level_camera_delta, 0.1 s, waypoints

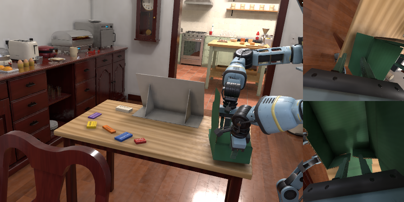R 407 540 1231, -2 100 1, -99 -2 16, 31. L 370 531 987, 6 91 42, 12 -42 90, 42. Base. Camera 619, 2 32 95, 100 -5 0

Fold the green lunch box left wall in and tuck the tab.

R503511500499499498499 L502504527498498505503 B500500500
